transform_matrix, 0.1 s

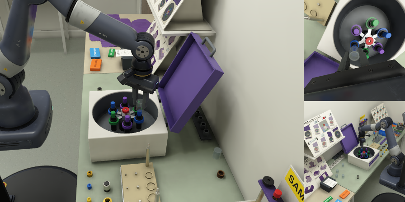R 519 -88 178, -1 0 -100, -80 60 1, 27. Base. Camera 400 -862 792, 16 78 -61, 99 -16 6
matrix: -0.599 -0.801 -0.011 0.519 -0.801 0.599 0.005 -0.088 0.002 0.012 -1.000 0.178; gripper: 0.027
base: 0.000 0.000 0.000

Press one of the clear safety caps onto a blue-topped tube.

matrix: -0.599 -0.801 -0.011 0.518 -0.801 0.599 0.005 -0.087 0.003 0.012 -1.000 0.174; gripper: 0.018
